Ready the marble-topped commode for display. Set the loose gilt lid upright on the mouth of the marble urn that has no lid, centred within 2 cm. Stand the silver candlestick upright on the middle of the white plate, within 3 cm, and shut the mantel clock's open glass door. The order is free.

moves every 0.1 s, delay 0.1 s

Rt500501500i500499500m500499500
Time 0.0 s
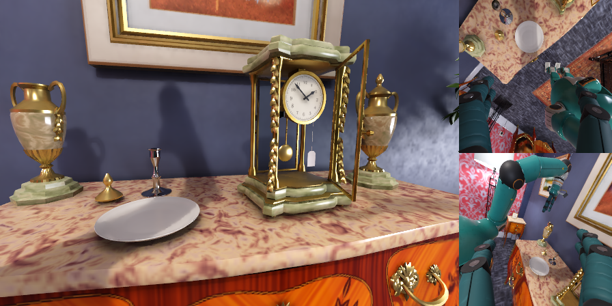C507 R544427269404507528523461589126t500425646i512574647m488574647e607487216 L448422311500600501583500444126t500575645i512426647m488426647e475402253

R502505505499502499500t500509500i500491500m500491500
R505511514497506498500t500512500i500488500m500488500
R509518523495510498500t500511500i500489500m500489500
R512524530494512498500t500508499i500490499m500490499
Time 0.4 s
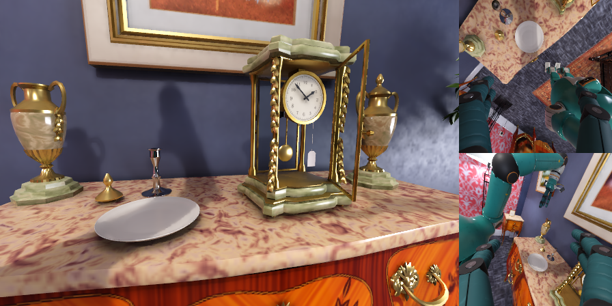C507 R547431274407511536530464588109t500436646i512562647m488562647e607488214 L448422311500600501583500444126t500575645i512426647m488426647e475402252

R515529534493514497500t500507500i500489500m500489500
R517531535492516496500t500506500i500489500m500489500
R519532535491516497500t500506500i500488500m500488500
R520531534491516497500t500507500i500489500m500489500
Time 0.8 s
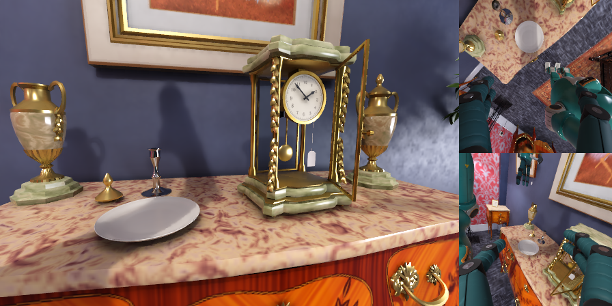C507 R554445290418520553548473584089t500444646i512550647m488550647e609490211 L448422311500600501583500444126t500575645i512426647m488426647e475402253

R520532534491516497500t500508500i500489500m500489500
R520532534491516498500t500508500i500488500m500488500
R520532534491516498500t500508500i500489500m500489500
R520533533491516498500t500509500i500495500m500495500
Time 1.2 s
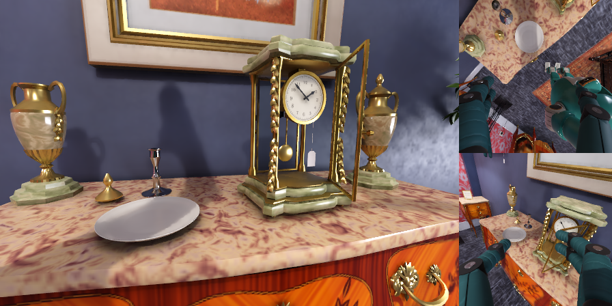C507 R564460306433531568566482573066t500453646i512536647m488536647e609490210 L448422311500600501583500444126t500575645i512426647m488426647e475402253

R520534533491515499500t500509500i500496500m500496500
R518534533490515500500t500510500
R516535534490516500500t500503499i500495499m500495499
R513535535490516500500t500514497i500487497m500487497
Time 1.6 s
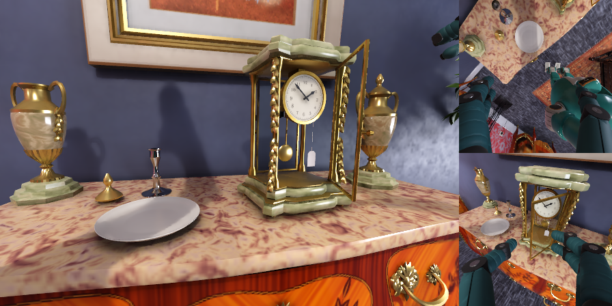C507 R572476321450543576581491558052t500463646i512532647m488532647e608490213 L448422311500600501583500444126t500575645i512426647m488426647e475402252

R508533534491514501500t500503500i500498500m500498500
R502529532492513501500t500513498i500494499m500494499
R497524527493511501500t500498501i500506501m500506501
R493515520495508501500
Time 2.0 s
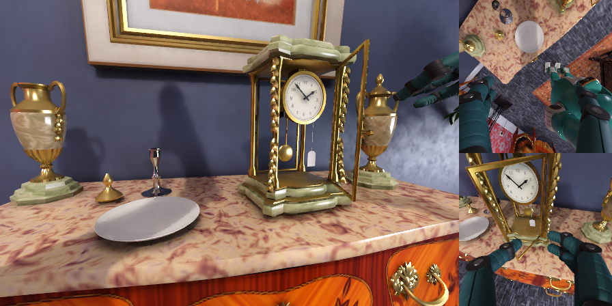C507 R574489334464552578591499542037t500472644i512526646m488526646e603489221 L448422311500600501583500444126t500575645i512426647m488426647e475402252

R494508512497505500500
hold
hold
R499501499
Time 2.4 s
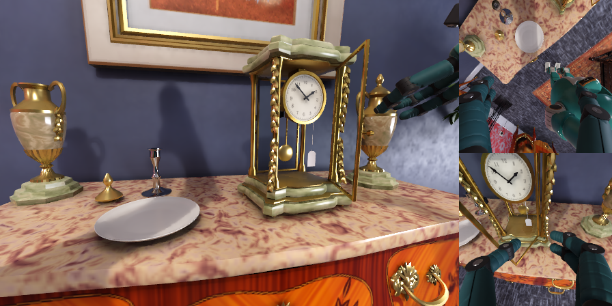C507 R573491337468554578592500538047t500468645i512531646m488531646e602488224 L448422311500600501583500444126t500575645i512426647m488426647e475402252

R493503500
R487506501
R481507502500501500500
R478506503500502500500
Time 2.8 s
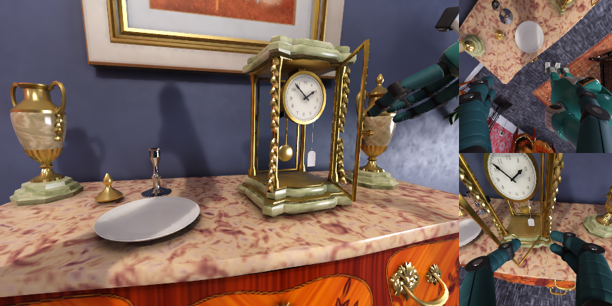C507 R568493338468554578593500538047t500468645i512531646m488531646e601489225 L448422311500600501583500444126t500575645i512426647m488426647e475402253

R475503505500504500500
R473502507500506500500
R472500509500508500500
R472500512500508500500
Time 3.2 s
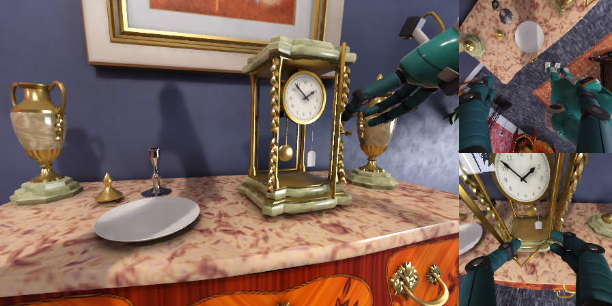C507 R556494341475554581596500529047t500468645i512531646m488531646e598489229 L448422311500600501583500444126t500575645i512426647m488426647e475402253

R474500515500508500500
R477500517500508500500
R480500518500507500500
R483500518500507500500
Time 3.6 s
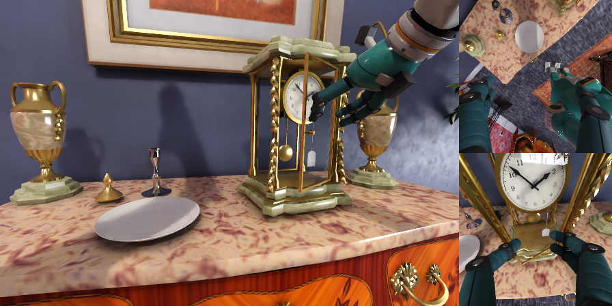C507 R546494348485554583598500518047t500468645i512531646m488531646e589487238 L448422311500600501583500444126t500575645i512426647m488426647e475402253

R487500516500506500500
R490500513500505500500
R493500511500503500500
R495501508500502500500
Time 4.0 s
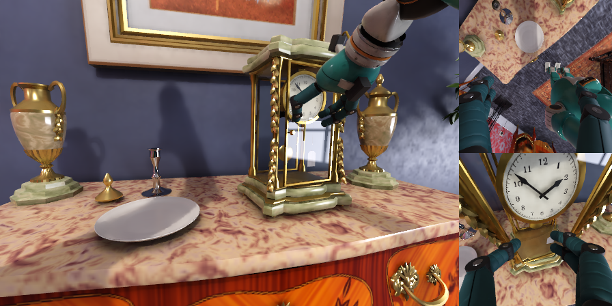C507 R542494355491554584599500511047t500468645i512531646m488531646e583485244 L448422311500600501583500444126t500575645i512426647m488426647e475402252

R498500504
R499500501500501500500
Rt500499500
R500500500
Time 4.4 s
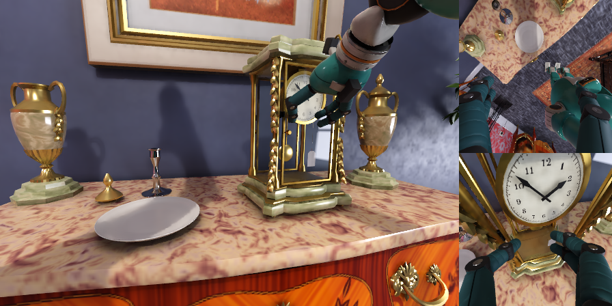C507 R541494356492554584600500509047t500468645i512531646m488531646e581485245 L448422311500600501583500444126t500575645i512426647m488426647e475402253

R500499499t500495500i500505500m500505500 L499502502t500496500i500504500m500504500
R501492491t500484500i500513500m500513500 L498509508502498499500t500488500i500512500m500512500
R502483482t500483500i500516500m500516500 L497518515504496497500t500488500i500512500m500512500
R503474473t500488500 L495526522507494496500t500490500i500511500m500511500
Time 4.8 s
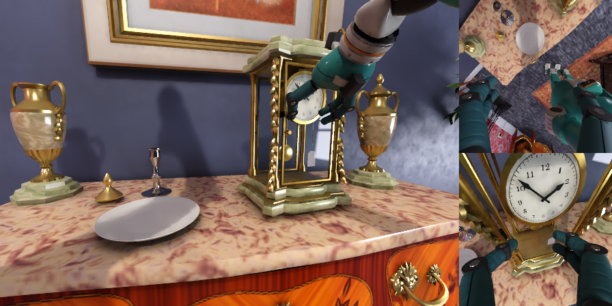C507 R542491351492554584600500509069t500455645i512541646m488541646e584484243 L448427315502600504584500446112t500565646i512436647m488436647e476403254

R504469468i500507500m500507500 L493532528508493495500t500493500i500511500m500511500
R504468467t500499500 L493536532509492495500t500494500i500511500m500511500
R503471470 L493538534510491496500t500494500i500511500m500511500
R502477476 L494539534511491496500t500494500i500504500m500504500
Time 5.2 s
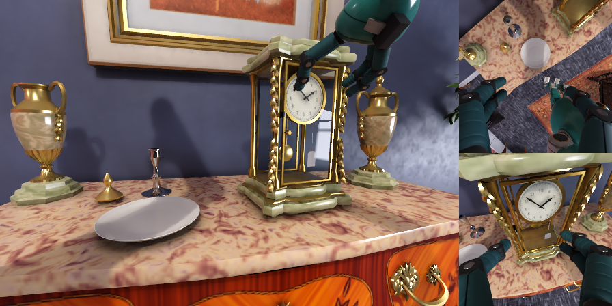C507 R543477338492554584600500509080t500451645i512548646m488548646e591478237 L445442329508598517590500457091t500557646i512449647m488449647e479405259

R502484484500499500500e506495494 L495538534511491496500t500493500i500504500m500504500
R501492492 L496538535511490496500t500492500i500504500m500504500
L496539535511490497500t500499500
L497540535511490497500t500488500i500513499m500513499
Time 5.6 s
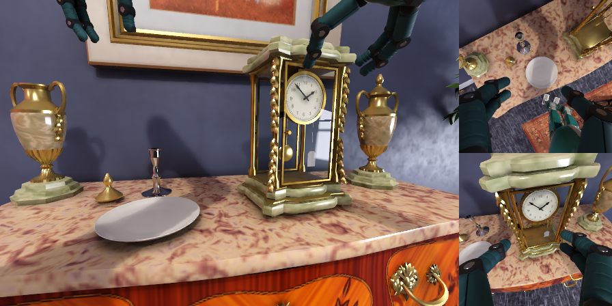C507 R543473333492554584600500510080t500451645i512548646m488548646e593476236 L443457343511594532595500469080t500550646i512452647m488452647e481409264

R500500500 L498540535511490497500t500498500i500501500m500501500
L499539534511490498500t500496500i500503500m500503500
L499539534511489499500t500502499i500495500m500495500
L500539534512489499500
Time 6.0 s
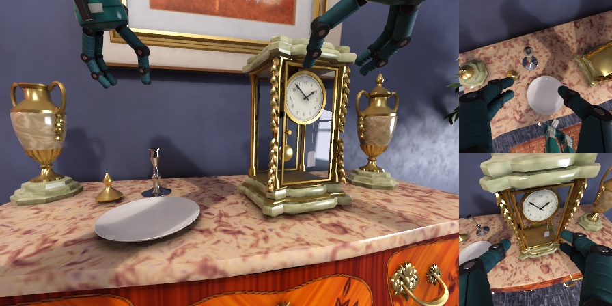C507 R543473333491554584599500510080t500451645i512548646m488548646e593476236 L442474358508588548599500484071t500546646i512457647m488457647e485415273

L502541535512489499500
L503540534511489500500t500501500e509524520
L502540533511489501500e514534522
L502536530510490501500e522547521
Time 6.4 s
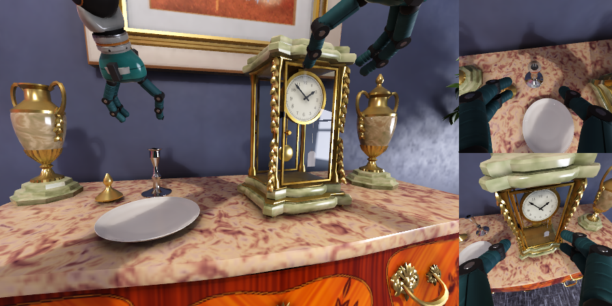C507 R543473333492554584599500510080t500451645i512548646m488548646e593476235 L442493376498577564600500504075t500547645i512455646m488455646e491429284

L503535526509491501500e524555519
L503526520508493500500e519549512
L501518512505495500500e513538507
L500509506503498500500
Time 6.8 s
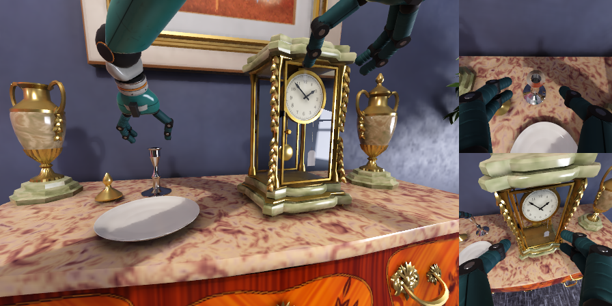C507 R543473333492554584599500510080t500451645i512548646m488548646e593476236 L443505384490570570599500515076t500547645i512455646m488455646e499449290

hold
hold
L501501500
L500502500t500496500i500504500m500504500
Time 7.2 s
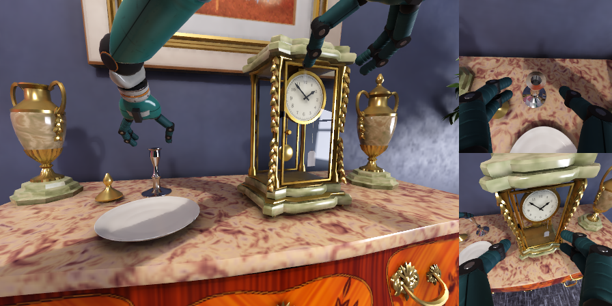C507 R543473333492554584599500510080t500451645i512548646m488548646e593476236 L443506385490569571599500515076t500547645i512455646m488455646e499451291

L500509503t500495500i500505500m500505500e502515504
L499517507t500495500i500505500m500505500e503526508
L498522512t500495500i500505500m500505500
L498521515t500495500i500505500m500505500
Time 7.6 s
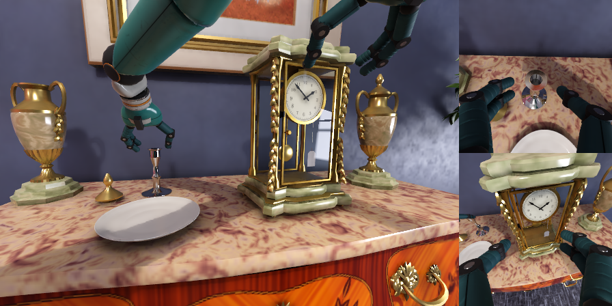C507 R543473333491554584599500510080t500451645i512548646m488548646e593476236 L442512388490570571599500515066t500542646i512459646m488459646e499459294

L498517513t500495500i500505500m500505500
L498512509t500495500i500505500m500505500e497515507
L499506505t500495500i500505500m500505500e499511503
Lt500495500i500505500m500505500
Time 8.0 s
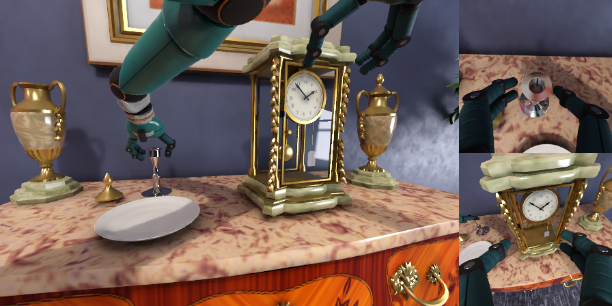C507 R543473333492554584599500510080t500451645i512548646m488548646e593476236 L442518393490570571599500515054t500536646i512465647m488465647e498465297

Lt500495500i500505500m500505500
Lt500495500i500505500m500505500
Lt500495500i500505500m500505500
Lt500495500i500505500m500505500
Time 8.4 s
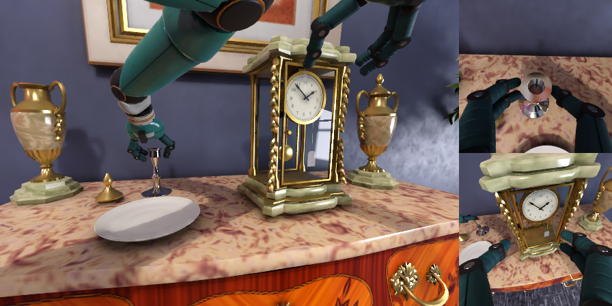C507 R543473333492554584599500510080t500451645i512548646m488548646e593476236 L442518393490569571599500515043t500530646i512470647m488470647e498465297

Lt500495500i500505500m500505500
Lt500495500i500505500m500505500
Lt500500499i500505500m500505500
Lt500501500i500501500m500505500
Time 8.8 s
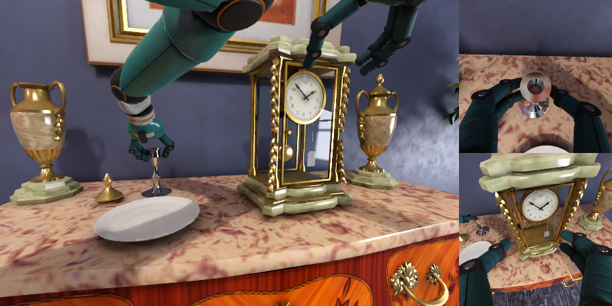C507 R543473333491554584599500510080t500451645i512548646m488548646e593476236 L442518393490569571599500515035t500527646i512475647m488476647e498465297

Lm500505500
Li500499500m500505500
Lm500505500
Lm500505500
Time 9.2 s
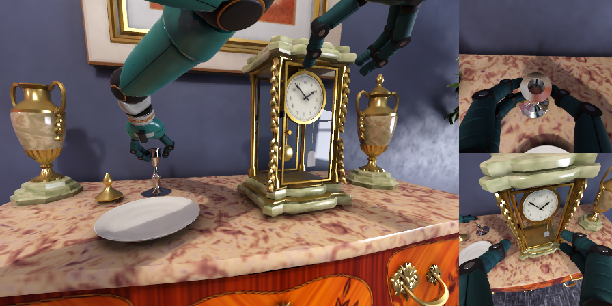C507 R543473333491554584599500510080t500451645i512548646m488548646e593476236 L442518393490569571599500515034t500529646i512474647m488481647e498465297

Lt500491498i500507498m500505498
Lt500483495i500513497m500511496
L500499501t500477491i500517494m500516493
L500491500i500516495
L501482498t500481493m500515494
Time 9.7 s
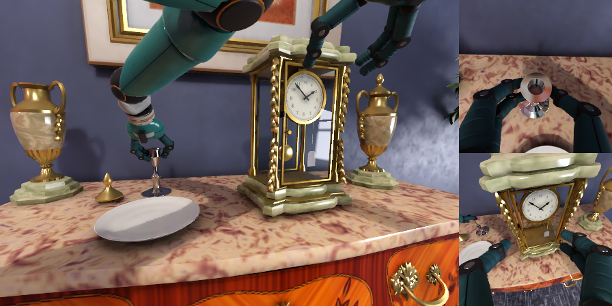C507 R543473333491554584599500510080t500451645i512548646m488548646e593476236 L442517392490570571599500515029t500526645i512477646m488482646e498464297

L504476488501501500500t500480493i500516495m500516494
L508477475500503500500t500479493i500517495m500517494e511484481
L513484464500504500500e516486474
L515491457500504500500m500518493e519492468
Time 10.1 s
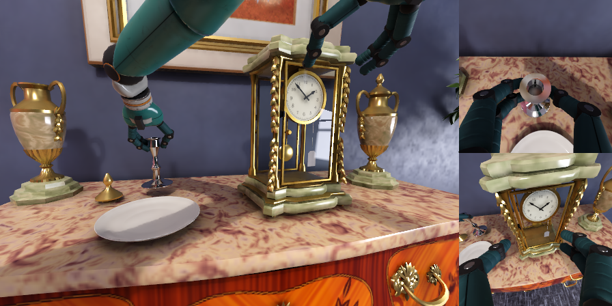C507 R543473333492554584599500510080t500451645i512548646m488548646e593476236 L445508383492569572599499511029t500525645i512476647m488482646e503458290

L516495453499505501500e520496465
L516493452500505500500e518496463
L515494452499504500500e517497462
L514492455499504500500e514497462
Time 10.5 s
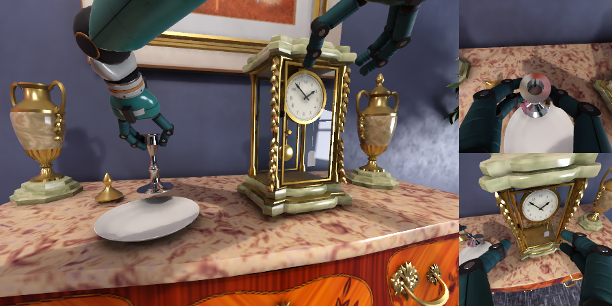C507 R543473333491554584599500510080t500451645i512548646m488548646e593476236 L452506362497569572600500504029t500525645i512476647m488482647e511457273

L513494460500503500500e511499464
L511497466500502500500e507500468
L508501475e504502477
L505502483499501500500e502494483
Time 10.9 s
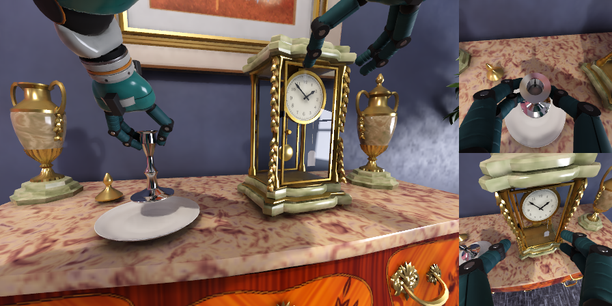C507 R543472333492554584599500510080t500451645i512548646m488548646e593476236 L456504347499569572600500501029t500525645i512476647m488482647e515458259

L503503491e500493492
Le499496497
hold
hold
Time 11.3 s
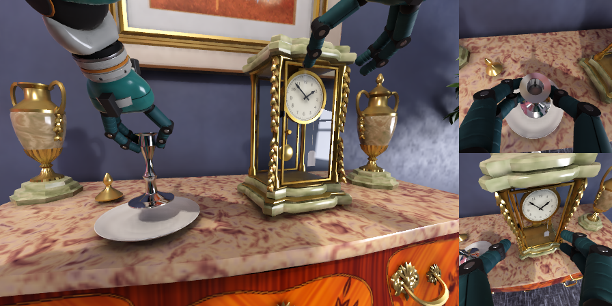C507 R543472333492554584599500510080t500451645i512548646m488548646e593476235 L457505345500570572600500500029t500525645i512477647m488482647e515456256

L500506502499500501500
L499510505498500501500
L499514504498500501500e500506508
L499516502e501509505
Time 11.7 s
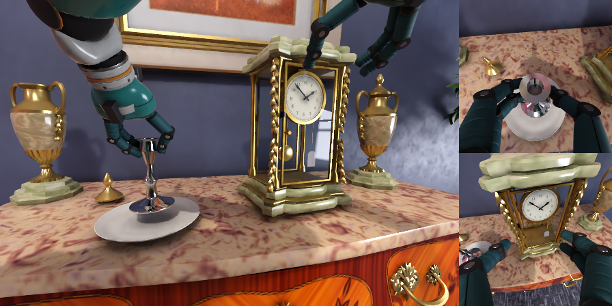C507 R543473333491554584599500510080t500451645i512548646m488548646e593476235 L457510347499571570600501500029t500525645i512477647m488482647e515458259

L500514500e501510503
L500511499e501507502
L500509499e501505501
L500506499e501503501
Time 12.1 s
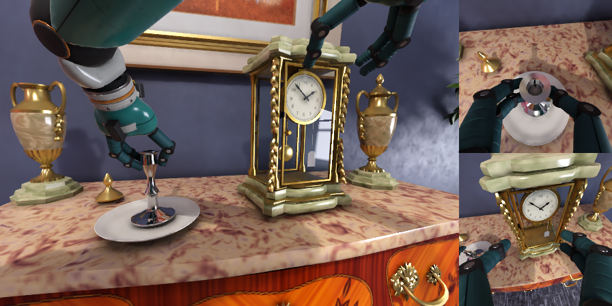C507 R543473333491554584599500510080t500451645i512548646m488548646e593476235 L457516347499571570600502500029t500525645i512477647m488482647e516462261

Le500501500
hold
L500500500
hold
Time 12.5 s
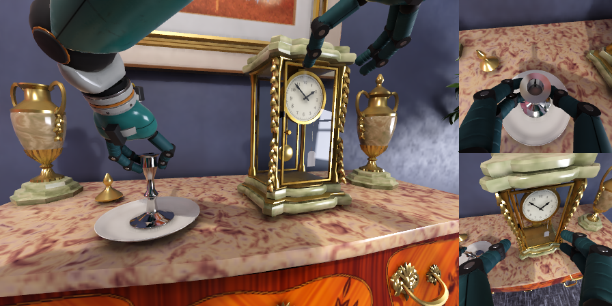C507 R543473333491554584599500510080t500451645i512548646m488548646e593476236 L457516347499571570600502500029t500525645i512477647m488482646e516463261

L500501500t500484495i500513496m500513495
Lt500495499i500505499m500505499
Lt500501500i500499500m500499500
Lt500502500i500498500m500498500
Lt500502500i500496500m500496500
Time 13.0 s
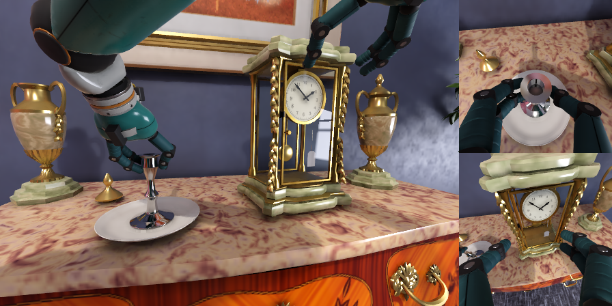C507 R543473333491554584599500510080t500451645i512548646m488548646e593476236 L457517347499571570600502500032t500528645i512476647m488481647e516463261

Lt500503500i500495500m500495500
Lt500510500i500490500m500485500
Lt500510500
Lt500505500
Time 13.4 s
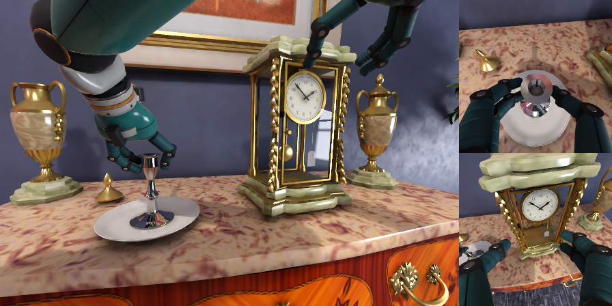C507 R543473333491554584599500510080t500451645i512548646m488548646e593476236 L457517347499571570600502500046t500534646i512469647m488472647e516463261

hold
hold
Lt500499500
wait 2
L500499500
hold
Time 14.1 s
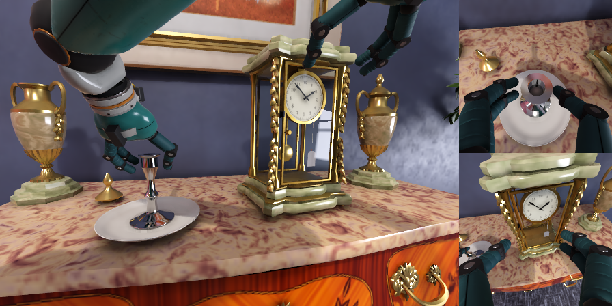C507 R543473333491554584599500510080t500451645i512548646m488548646e593476236 L457517347499571570600502500054t500537646i512465647m488465647e516463261

hold
hold
L500489498t500503500i500497500m500497500
L500476497e498480492
L497466497500498500500t500502500e496472490
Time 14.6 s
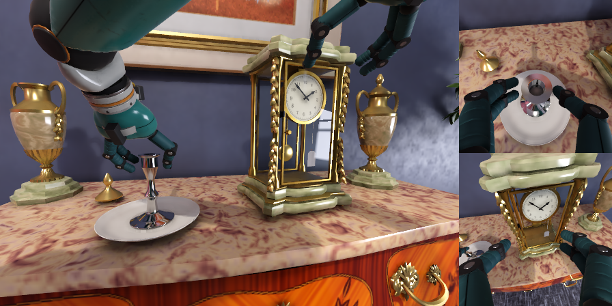C507 R543473333491554584599500510080t500451645i512548646m488548646e593476235 L457513346499571570600502500056t500538646i512464647m488464647e515458259

L492466500500496500500e494472494
L479484511500492500500e493484515
L466505522501488500500e492499535
L460519524503487500500e492512543
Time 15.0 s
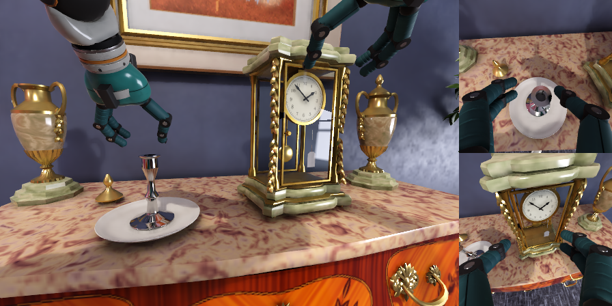C507 R544473333491554584599500510080t500451645i512548646m488548646e593477236 L450504349492571570600502509059t500539646i512463647m488463647e512452266

L458521522505487500500e491518541
L458522518506487501500e492532538
L459522516506488501500e492550535
L464523515506491502500e492560530
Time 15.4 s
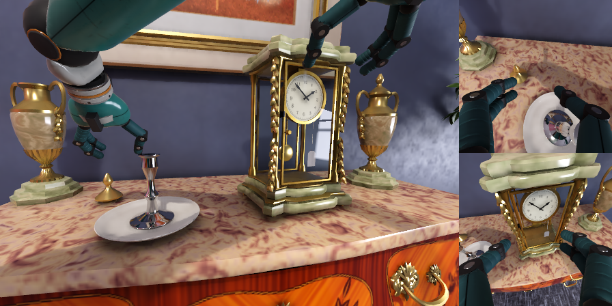C507 R543473333491554584599500510080t500451645i512548646m488548646e593476236 L431513358478566572596500529059t500539646i512463647m488463647e508466283

L470521514506494502500e490555522
L480519512504496501500e490542514
L488514509503498501500e493530506
L495509504e496518502
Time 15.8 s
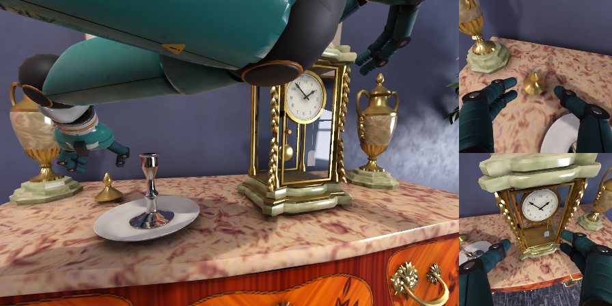C507 R543472333492554584599500510080t500451645i512548646m488548646e593476235 L420521364471561574593500537059t500539646i512463647m488463647e504484290

hold
hold
hold
L499505506t500496500i500504500m500504500
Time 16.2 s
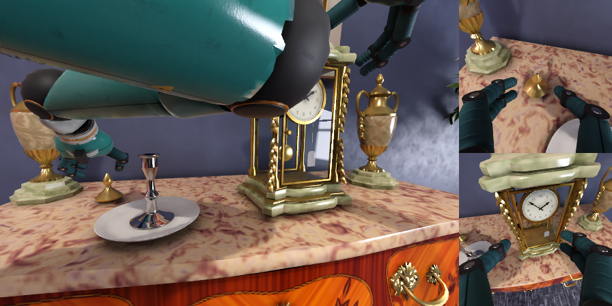C507 R543473333491554584599500510080t500451645i512548646m488548646e593476236 L419523365471560574593500537059t500539646i512463647m488463647e504486290

L497511511t500495500i500505500m500505500
L495515515t500495500i500505500m500505500e492518507
L494516516t500495500i500505500m500505500e490524506
L494516515t500495500i500505500m500505500e490520507
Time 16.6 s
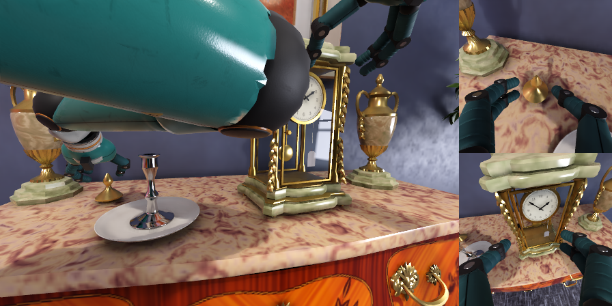C507 R543473333491554584599500510080t500451645i512548646m488548646e593476235 L417529371471561574593500537049t500534646i512467647m488467647e500493293

L495514514501500500500t500495500i500505500m500505500e491513507
L496511512t500495500i500505500m500505500
L497508508t500495500i500505500m500505500
L498504504t500495500i500505500m500505500
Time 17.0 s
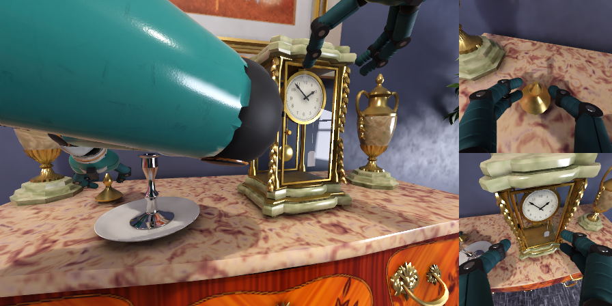C507 R543473333491554584599500510080t500451645i512548646m488548646e593476236 L416534376471560574593500537039t500529646i512472647m488472647e498497295

Lt500495500i500505500m500505500
Lt500495500i500505500m500505500
Lt500495500i500505500m500505500
Lt500495500i500505500m500505500
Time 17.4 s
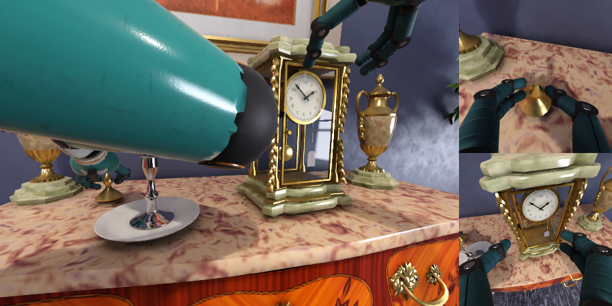C507 R543473333491554584599500510080t500451645i512548646m488548646e593476236 L415534377471560574593500537026t500522646i512479647m488479647e497498296

Lt500495500i500505500m500505500
Lt500495500i500505500m500505500
Lt500499500i500505500m500505500
Lt500501500i500505500m500505500
